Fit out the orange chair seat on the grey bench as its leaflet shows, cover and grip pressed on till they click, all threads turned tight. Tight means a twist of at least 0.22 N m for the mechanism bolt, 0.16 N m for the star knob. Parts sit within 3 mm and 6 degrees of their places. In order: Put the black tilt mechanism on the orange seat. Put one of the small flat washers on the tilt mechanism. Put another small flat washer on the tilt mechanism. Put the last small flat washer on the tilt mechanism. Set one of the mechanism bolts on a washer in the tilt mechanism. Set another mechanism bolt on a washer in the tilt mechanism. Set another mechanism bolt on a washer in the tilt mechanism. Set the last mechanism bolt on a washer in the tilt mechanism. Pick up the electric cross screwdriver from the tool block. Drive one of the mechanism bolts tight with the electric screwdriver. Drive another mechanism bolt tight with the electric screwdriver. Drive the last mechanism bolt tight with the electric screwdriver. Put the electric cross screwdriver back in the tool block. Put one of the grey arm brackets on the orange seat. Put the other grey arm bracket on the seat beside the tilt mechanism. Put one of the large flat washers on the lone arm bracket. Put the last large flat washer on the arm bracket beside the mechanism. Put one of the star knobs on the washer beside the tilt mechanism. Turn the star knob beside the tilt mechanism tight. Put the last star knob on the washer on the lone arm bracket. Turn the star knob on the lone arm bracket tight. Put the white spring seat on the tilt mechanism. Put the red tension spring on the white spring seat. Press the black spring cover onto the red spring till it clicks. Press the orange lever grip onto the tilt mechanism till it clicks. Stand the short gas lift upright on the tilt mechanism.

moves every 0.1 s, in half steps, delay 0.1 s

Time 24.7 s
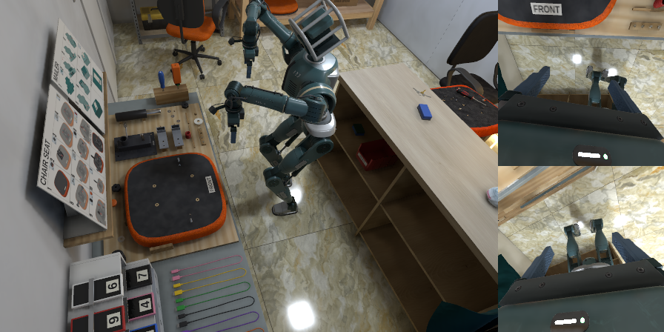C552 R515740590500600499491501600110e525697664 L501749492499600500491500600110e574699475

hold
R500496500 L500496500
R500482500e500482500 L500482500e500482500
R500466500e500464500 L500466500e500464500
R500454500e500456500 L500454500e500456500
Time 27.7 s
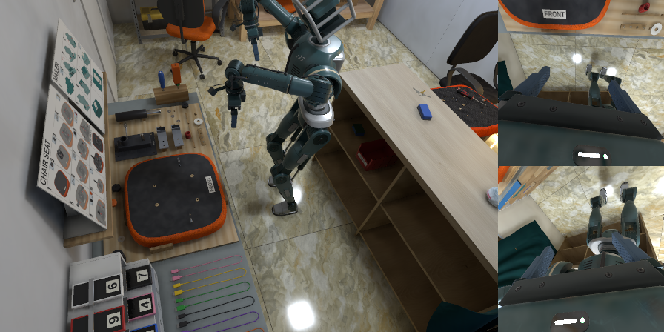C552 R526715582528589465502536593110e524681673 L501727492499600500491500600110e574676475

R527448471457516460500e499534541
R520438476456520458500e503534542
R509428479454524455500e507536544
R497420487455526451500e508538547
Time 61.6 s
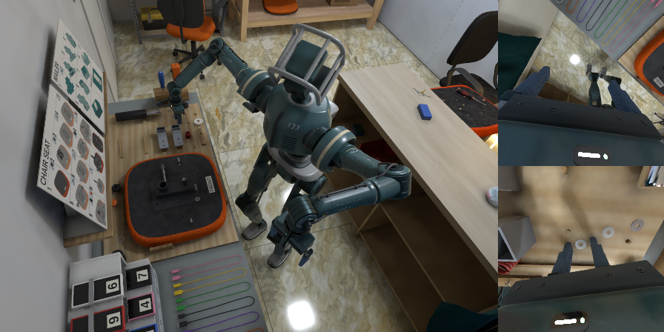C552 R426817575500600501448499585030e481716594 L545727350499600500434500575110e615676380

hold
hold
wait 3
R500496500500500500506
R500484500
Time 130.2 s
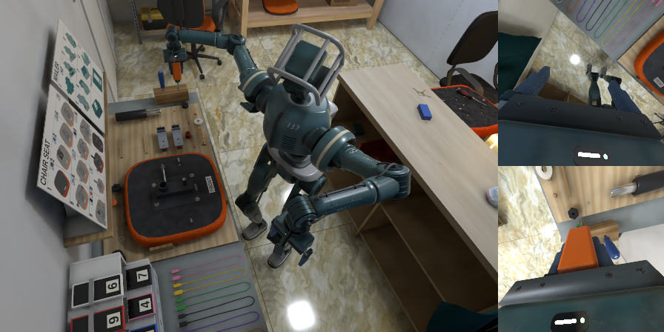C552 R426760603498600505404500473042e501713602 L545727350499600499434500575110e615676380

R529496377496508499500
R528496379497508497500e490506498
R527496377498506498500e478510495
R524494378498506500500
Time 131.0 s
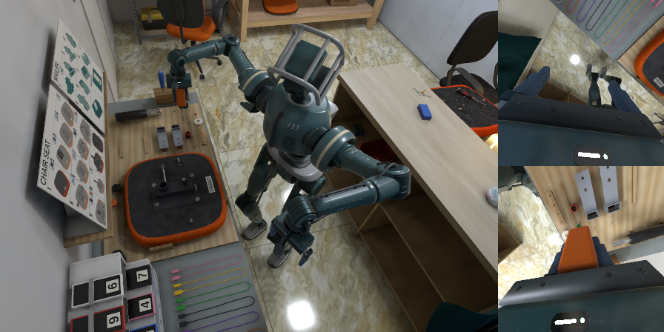C552 R438759550499600503401500483042e494714600 L545727350499600500434500575110e615676380

R527494377498508500500
R527494377498506500500
R527494377498506500500
R526496379498506500500
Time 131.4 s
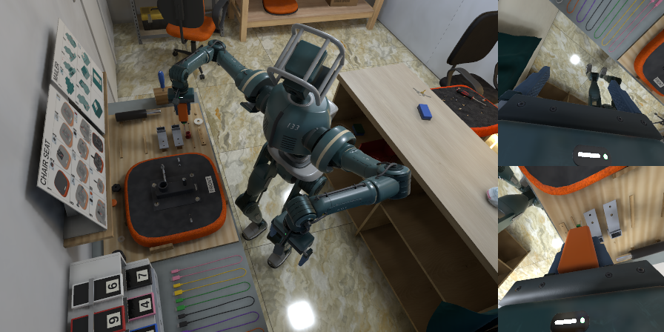C552 R444758523499600502401499488042e477716591 L545727350499600499434500575110e615676380

R528496379498506500500
R528494381498508500500e417516400
R526494379498508500500e427512392
R526494379498506500500e437508384
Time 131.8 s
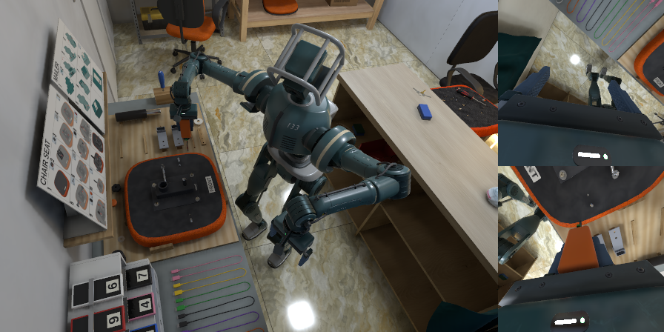C552 R450758497499600501400500493042e458721571 L545727350499600499434500575110e615676380

R526496387498506500500e451508385
R524494399498506500500e465502396
R516494424e480496424
R511496447498502500500e489490446
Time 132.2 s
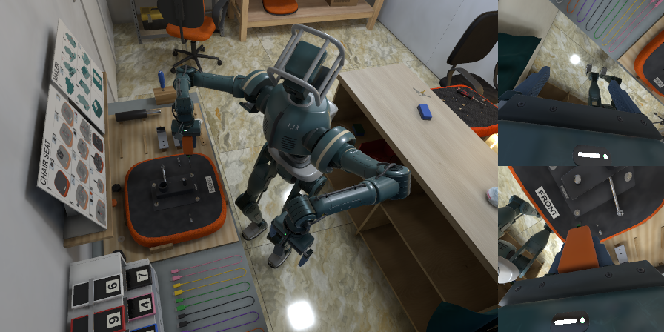C552 R455757473500600501400500497042e447722547 L545727350499600500434500575110e615676380

R505500475e496494472
R502498492e498494491
Re500498500 Le500504500
hold
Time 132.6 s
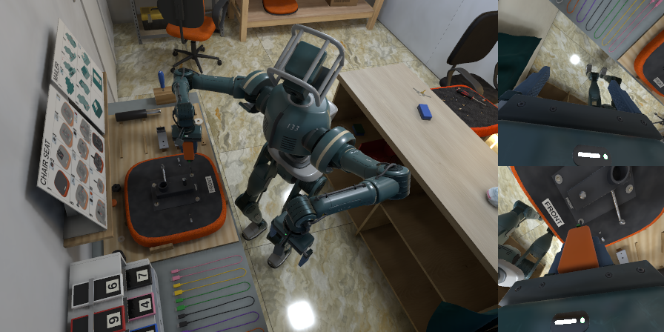C552 R456757468500600500400500498042e446721539 L545727350499600500434500575110e615677380

hold
R500508500502500500500
R502514502504500499500
R502516502506500499500
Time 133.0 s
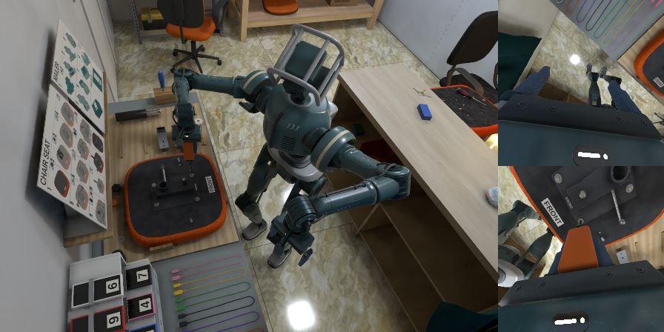C552 R456758468500600501400500498042e446721539 L545727350499600500434500575110e615677380

R500516502
R500516502502500500500
R502514502
R500518502
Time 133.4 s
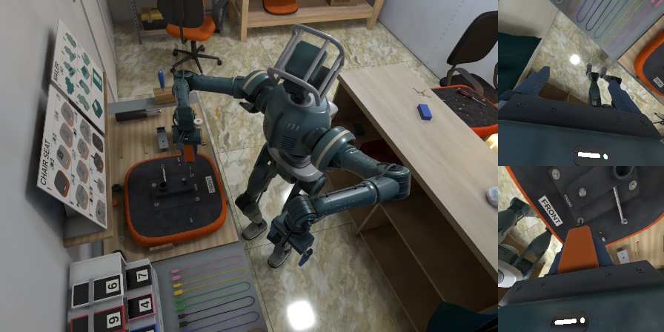C552 R456761468500600503400500498042e446722539 L545727350499600500434500575110e615677380

R500524500
hold
R500526498
hold
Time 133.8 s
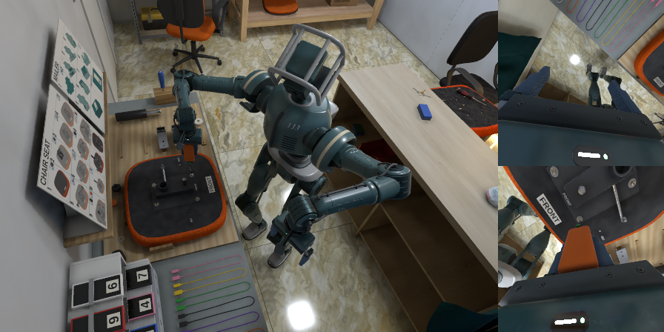C552 R456761469499600506400499498042e446722538 L546727351499600499434500575110e615677380

hold
hold
R498526502
hold
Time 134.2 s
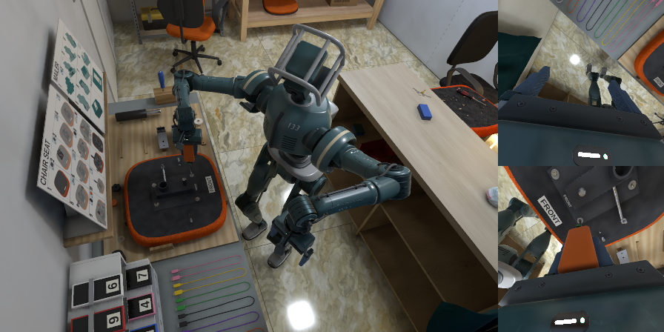C552 R456761469499600504400499498042e446723539 L546727351499600500434500575110e615677379

R501526496
hold
hold
hold
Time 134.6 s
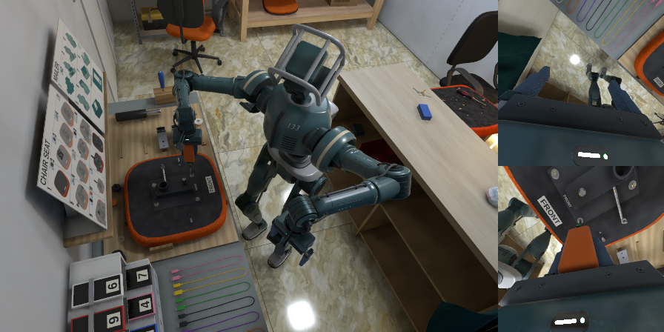C552 R456762469499600504400499498042e446723539 L546727351499600500434500575110e615677380

R501526496
hold
hold
hold
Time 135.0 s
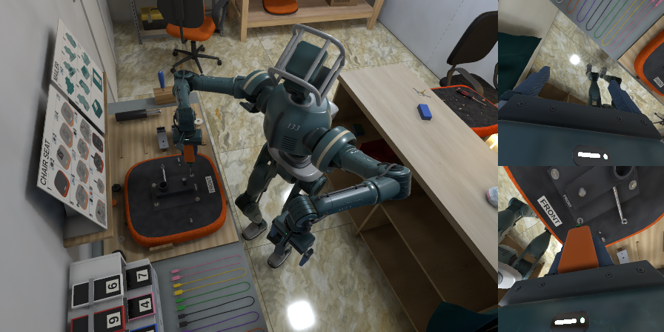C552 R456762469499600504400499498042e446723539 L546727351499600499434500575110e615677380

hold
hold
R496524501
hold
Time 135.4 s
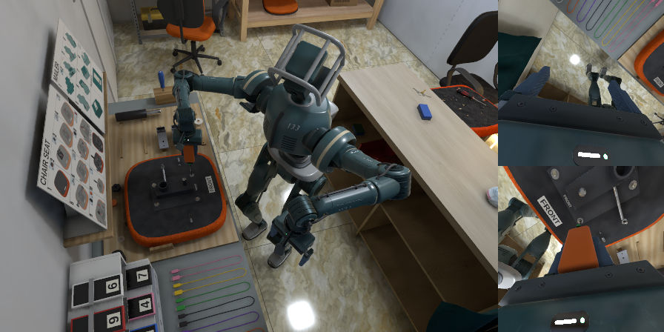C552 R456762469499600504400499498042e446723539 L546727351499600500434500575110e615677380

R501524496
hold
R498524502
hold
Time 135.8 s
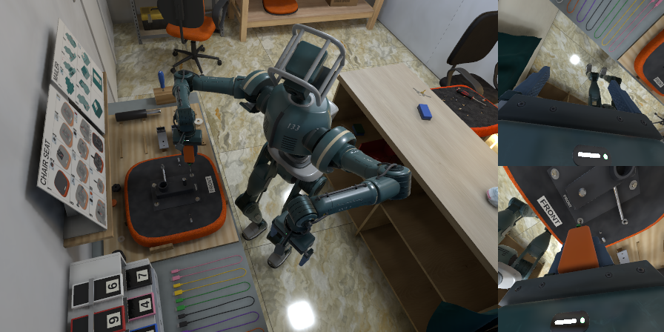C552 R456762469499600504400499498042e446723539 L546727351499600500434500575110e615677380

R501524496
hold
R498520500
hold
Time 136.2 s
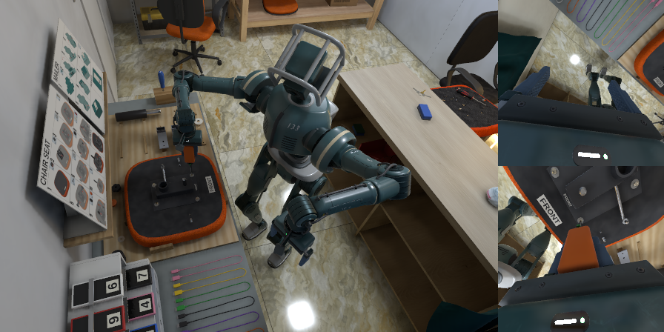C552 R456763469500600505400500498042e446723538 L546727351499600500434500575110e615677380

hold
hold
hold
hold
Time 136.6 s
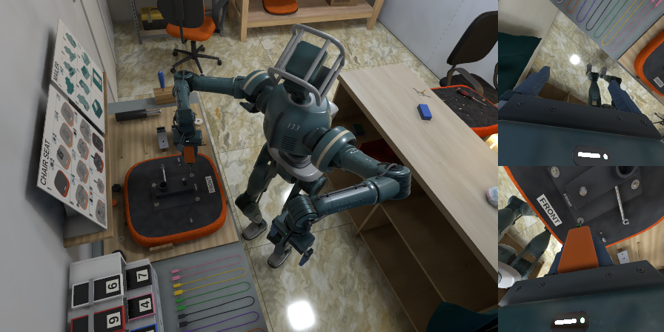C552 R456763469500600504400500497042e446723539 L546726351499600500434500575110e615677380

hold
hold
hold
R500516500
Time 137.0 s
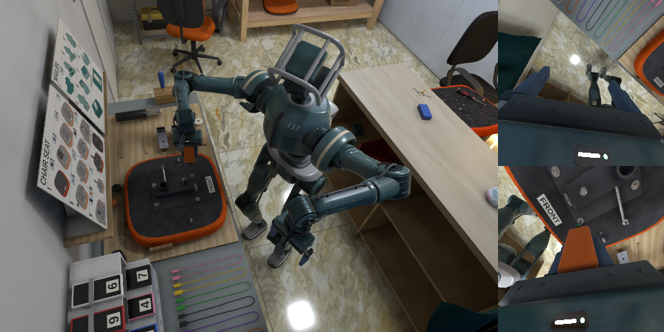C552 R456763469500600504400500496042e446723538 L546726351499600499434500575110e615677380

hold
R500514500
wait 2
R498506500
R498498500
R500488500
R500476500
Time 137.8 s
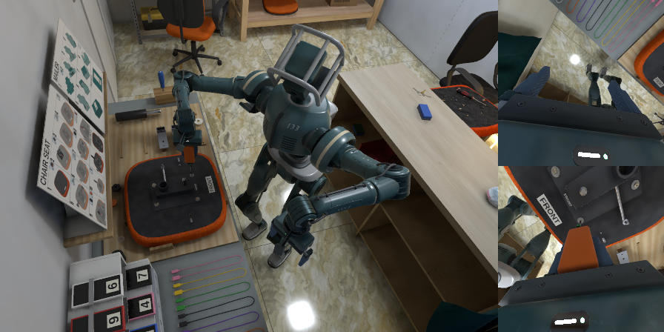C552 R456763469500600504400500497042e446723539 L545727350499600500434500575110e615677380

R500464500e498470498
R500450498e500458500
R502438500e499462494
R505436495502506500500e499460485
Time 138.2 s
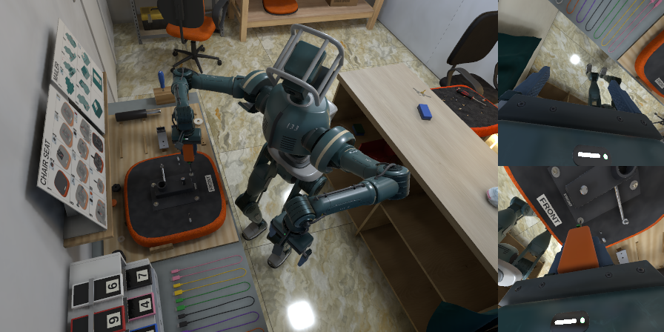C552 R456758468500600503400500498042e446720539 L545726350500600500434500575110e615676380

R515462460502520500500e497460456
R521476423500536500500e497472420
R530482400500546500500e503462402
R533496397500550500500e511460402
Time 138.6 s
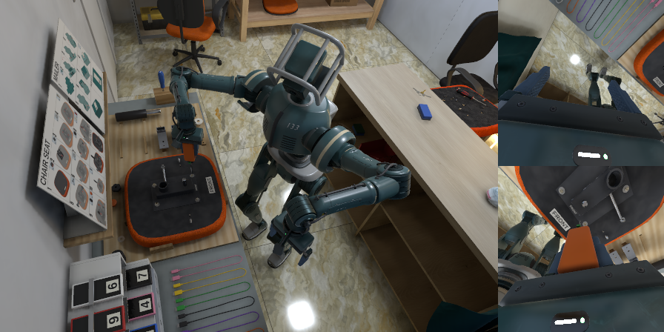C552 R459750457501600504401500517042e445712529 L545727350499600500434500575110e615676380

R529514402498546500500
R524532417498538500500
R515540450500524500500
R506538481500510502500
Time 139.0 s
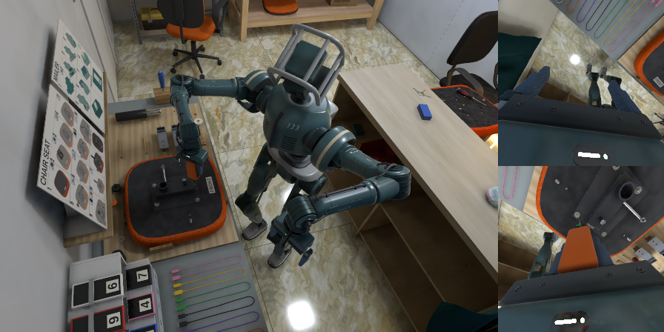C552 R465754438502600504411500546042e448708510 L545727350499600500434500575110e615676379

R501524496
R500508500498500500500
hold
hold
